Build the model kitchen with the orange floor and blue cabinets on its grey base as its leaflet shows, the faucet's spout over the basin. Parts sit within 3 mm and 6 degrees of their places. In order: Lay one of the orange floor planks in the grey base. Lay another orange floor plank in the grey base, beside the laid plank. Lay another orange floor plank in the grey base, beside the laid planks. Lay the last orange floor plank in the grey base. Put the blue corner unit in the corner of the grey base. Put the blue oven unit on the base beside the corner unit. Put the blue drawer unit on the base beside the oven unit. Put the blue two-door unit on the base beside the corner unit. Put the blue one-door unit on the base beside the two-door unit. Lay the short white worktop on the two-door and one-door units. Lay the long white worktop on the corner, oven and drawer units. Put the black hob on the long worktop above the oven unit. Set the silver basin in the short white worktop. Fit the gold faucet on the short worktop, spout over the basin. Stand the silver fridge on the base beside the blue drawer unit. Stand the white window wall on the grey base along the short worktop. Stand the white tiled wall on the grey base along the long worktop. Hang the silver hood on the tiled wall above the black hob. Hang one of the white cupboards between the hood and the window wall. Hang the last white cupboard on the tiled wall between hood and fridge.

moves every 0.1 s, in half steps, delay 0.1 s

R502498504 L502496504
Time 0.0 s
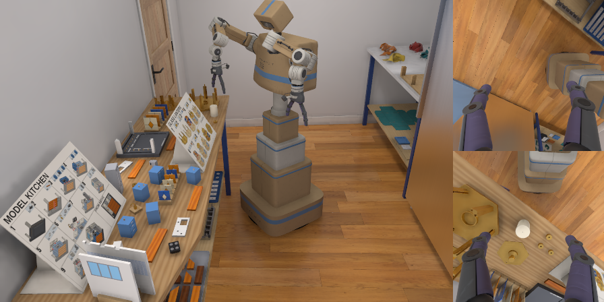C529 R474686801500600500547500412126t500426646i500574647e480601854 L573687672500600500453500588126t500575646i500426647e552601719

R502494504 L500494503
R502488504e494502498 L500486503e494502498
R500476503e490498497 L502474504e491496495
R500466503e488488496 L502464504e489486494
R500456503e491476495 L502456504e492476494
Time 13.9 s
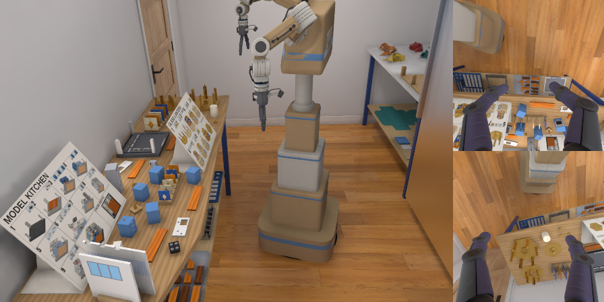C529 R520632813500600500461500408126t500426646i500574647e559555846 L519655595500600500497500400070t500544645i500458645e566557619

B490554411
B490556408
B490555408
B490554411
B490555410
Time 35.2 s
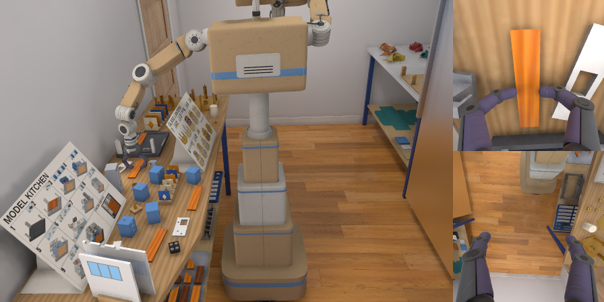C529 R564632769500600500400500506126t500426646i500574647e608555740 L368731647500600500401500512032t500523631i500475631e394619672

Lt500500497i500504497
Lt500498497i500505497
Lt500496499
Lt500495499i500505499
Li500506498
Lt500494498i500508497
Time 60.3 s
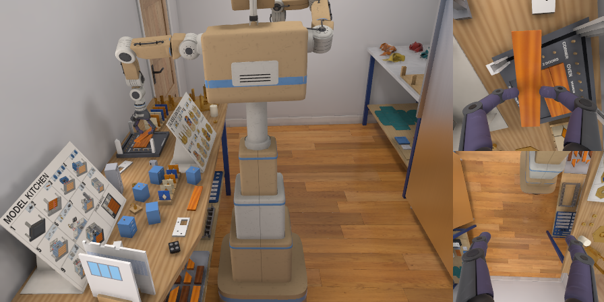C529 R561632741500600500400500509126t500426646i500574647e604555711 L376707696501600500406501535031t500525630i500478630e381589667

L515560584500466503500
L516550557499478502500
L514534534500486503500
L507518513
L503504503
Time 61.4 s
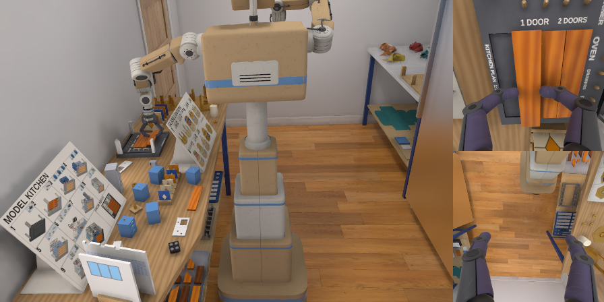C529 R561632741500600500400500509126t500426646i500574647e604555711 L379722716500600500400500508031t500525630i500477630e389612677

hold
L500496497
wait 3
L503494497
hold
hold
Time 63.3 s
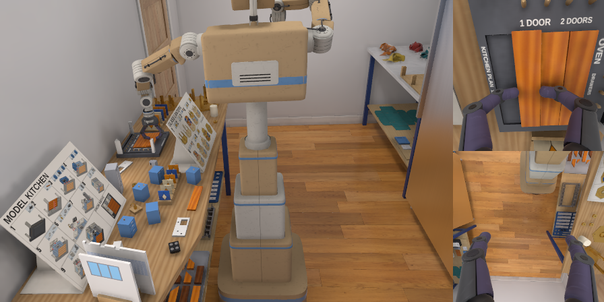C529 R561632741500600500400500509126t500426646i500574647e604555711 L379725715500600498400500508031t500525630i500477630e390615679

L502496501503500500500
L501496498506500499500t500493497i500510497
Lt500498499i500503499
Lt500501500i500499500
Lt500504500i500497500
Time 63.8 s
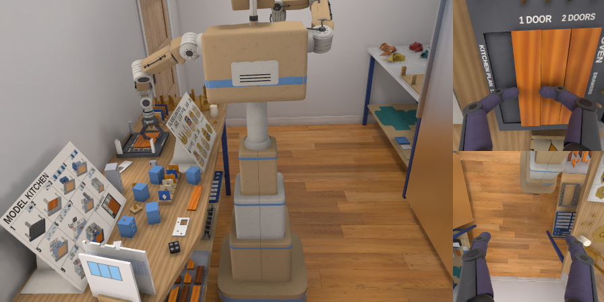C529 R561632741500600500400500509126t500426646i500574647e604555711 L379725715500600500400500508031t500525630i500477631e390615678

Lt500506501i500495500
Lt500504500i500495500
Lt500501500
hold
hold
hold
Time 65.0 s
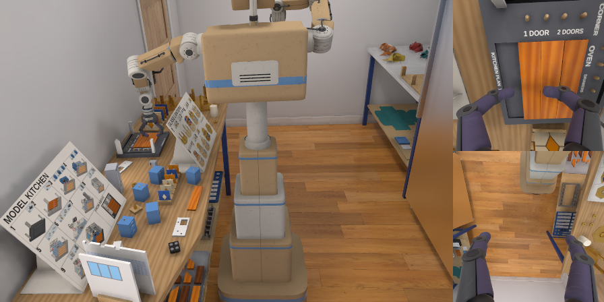C529 R561632741500600500400500508126t500426646i500574647e604555711 L380720712499600500400499508043t500530630i500470631e385607673

L527440380501520498500
L528446376500532497500
L529456375500542497500
L526462369500548497500e503438487
L525472366500550497500
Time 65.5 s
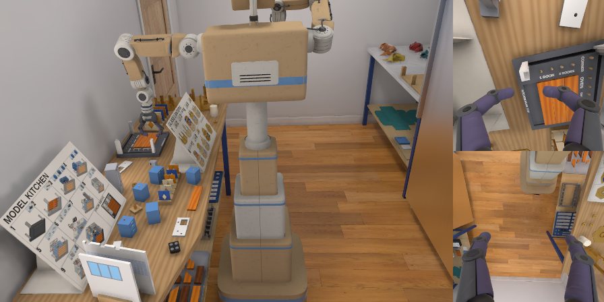C529 R561632741500600500400500509126t500426646i500574647e604555711 L386705682499600501404499529044t500530630i500470631e381581666

L523484369501548498500
L520496370500544500500
L518504379500538500500
L514508409500526500500
L510508433500516500500
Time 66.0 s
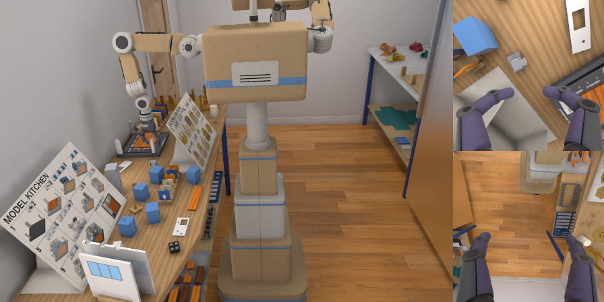C529 R561632741500600500400500509126t500426646i500574647e604555711 L392702649500600500423500564044t500530630i500470631e381579663

L506504467
hold
hold
hold
L503498497
hold
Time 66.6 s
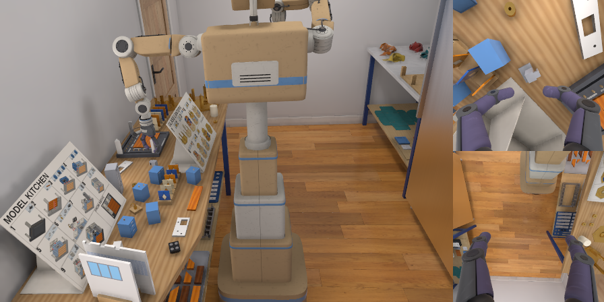C529 R561632741500600500400500509126t500426646i500574647e604555711 L393703641500600500428500570044t500530630i500470631e380583662

B494495500
B484487500
B474478499
B465471499
L506494492 B459466500
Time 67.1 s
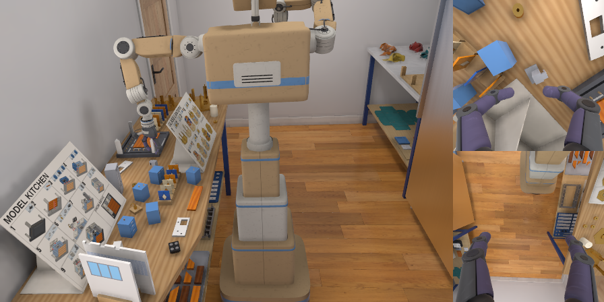C529 R565632735501600500400501509126t500426646i500574647e610555704 L397704635500600500428500570044t500530630i500470631e385584656

B457464500
B459466499
B464470499
B472476500
B483486500
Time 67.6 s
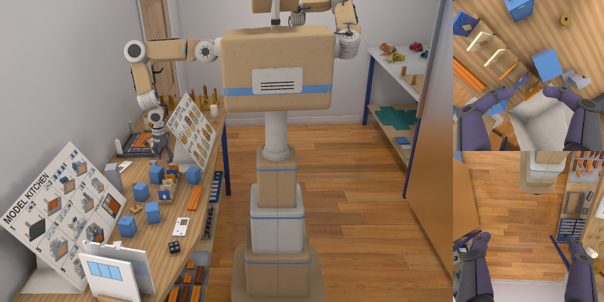C529 R581632712500600500400500509126t500426646i500574647e623555682 L413703612500600500428500570044t500530630i500470631e400583634

hold
hold
hold
hold
hold
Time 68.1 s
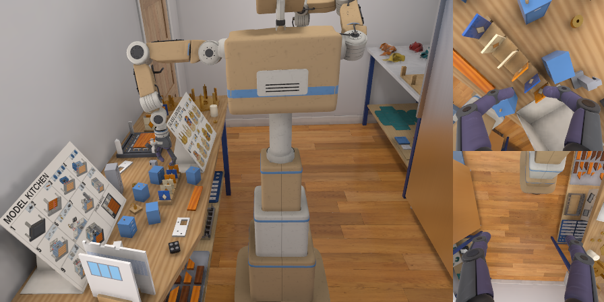C529 R584632708500600500400500509126t500426646i500574647e627555677 L415704608500600500428500570044t500530630i500470631e403583629

hold
hold
hold
hold
L522498482500494500500
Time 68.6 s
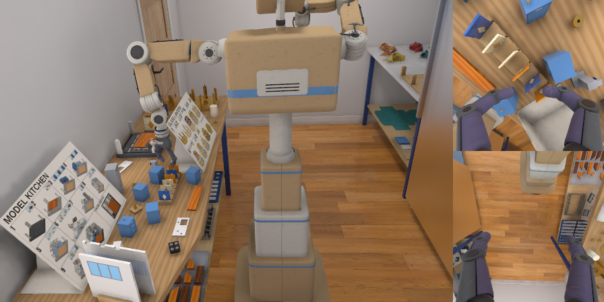C529 R584632708500600500400500509126t500426646i500574647e627555677 L416703608500600500428500570044t500530630i500470631e403583629

L547502464500484500500
L569512440500470500500
L581526424500460500500
L586540415502450501500
L580550416502446501500
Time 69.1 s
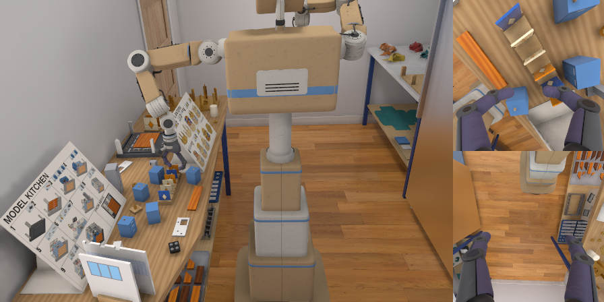C529 R584632708500600500400500509126t500426646i500574647e627555677 L428706598501600500416501555044t500530630i500470631e404595625

L572556420500448500500
L563558425499456502500
L545548447499470502500
L530536463499482502500
L515518481
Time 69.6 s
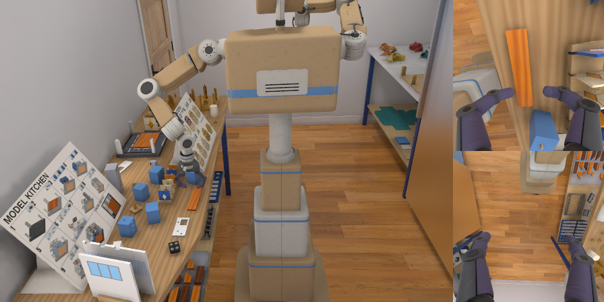C529 R584632708500600500400500509126t500426646i500574647e627555677 L445721579500600500401500517044t500530630i500470631e413619610

L506506492500498500500
hold
hold
hold
hold
hold
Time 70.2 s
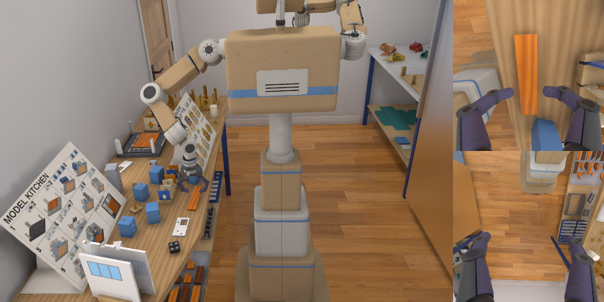C529 R584632708500600500400500509126t500426646i500574647e627555677 L447723577500600500401500514044t500530630i500470631e415622608

hold
hold
L501500498
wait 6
L503516497
L504532498
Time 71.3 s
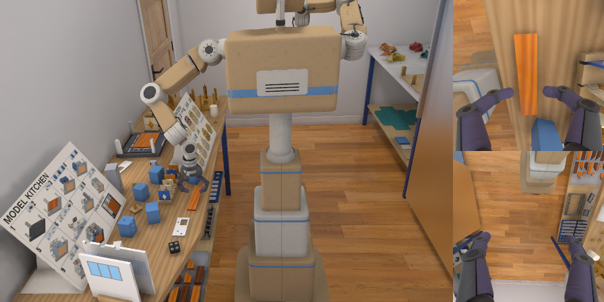C529 R584632708500600500400500509126t500426646i500574647e627555677 L447724577500600500401500514044t500530630i500470631e415622608

L504532498
L503522497
L501512498
hold
L501498498
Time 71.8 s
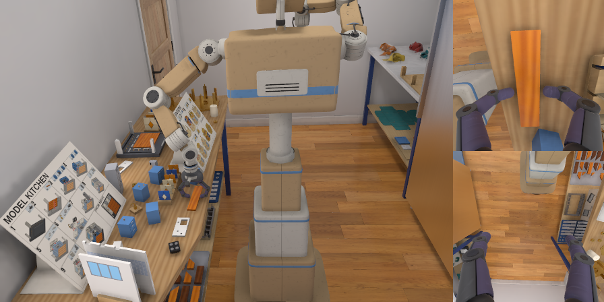C529 R584632708500600500400500509126t500426646i500574647e627555677 L447731577500600500401500514044t500530630i500470631e417626607

Lt500492500i500506500
Lt500495500i500504500
Lt500496498i500505498
Lt500498500i500504500
Lt500498500i500505500
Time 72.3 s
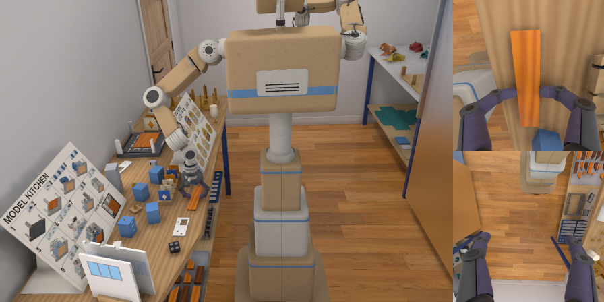C529 R584632708500600500400500509126t500426646i500574647e627555677 L447731577500600500401500514034t500525629i500475630e417626607

Lt500498501
L501498498502500501500t500501499i500502499
Lt500497498i500506497
Lt500494497i500511495
Lt500493497i500511495
Lt500491497i500513495
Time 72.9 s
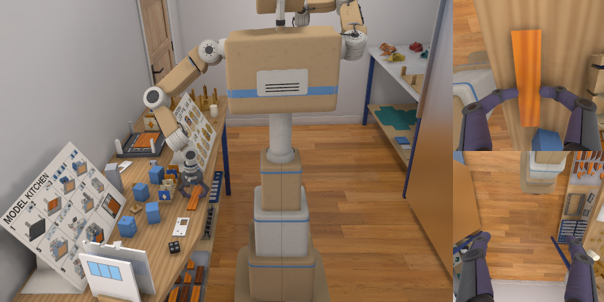C529 R584632708500600500400500509126t500426646i500574647e627555677 L447731577500600500401500514031t500525630i500477630e418626607

Lt500491496
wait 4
L503486497
L501472498
L493454497
L480440497
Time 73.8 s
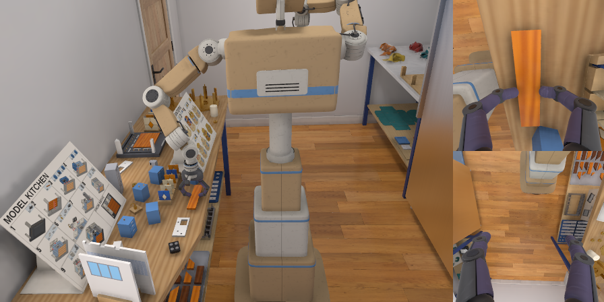C529 R584632708500600500400500509126t500426646i500574647e627555677 L447728577500600500401500514031t500524630i500477631e417624607

L453426504
L429420512
L414424534500506500500
L413436553501514498500
L415446573501532498500
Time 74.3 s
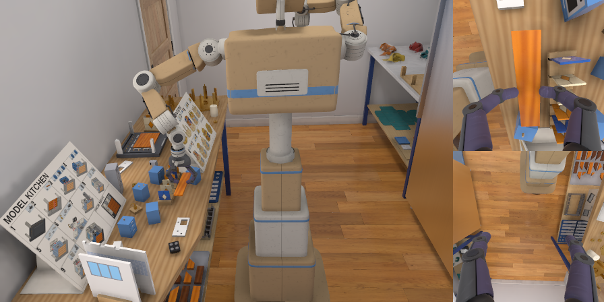C529 R584632708500600500400500509126t500426646i500574647e627555677 L436712578500600500401500514031t500524630i500477631e407608614

L424454585500548500500
L434460595500562500500
L440464600500570500500
L446468605500574500500
L452470608500570500500
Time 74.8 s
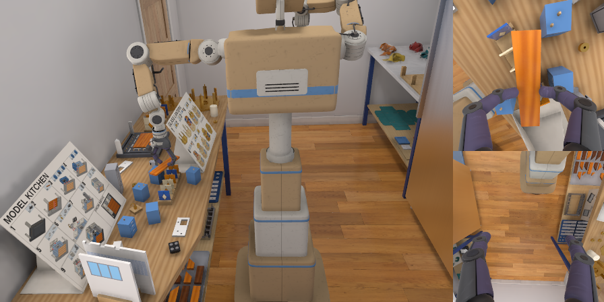C529 R584632708500600500400500509126t500426646i500574647e627555677 L414699603500600500418500557031t500524630i500477631e403582630

L456472609500564500500
L463476604500554500500
L476482578500536500500
L485486554500520500500
L493492525500510500500
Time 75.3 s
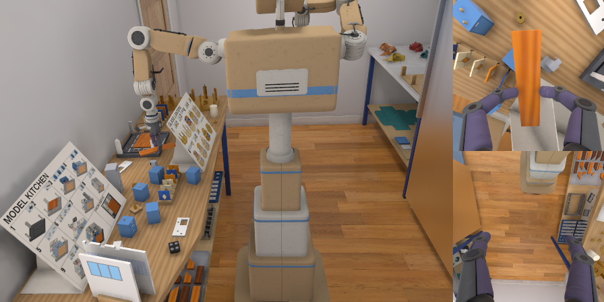C529 R584632708500600500400500509126t500426646i500574647e627555677 L403694629500600500456500590031t500524630i500477631e406567636

hold
hold
hold
hold
hold
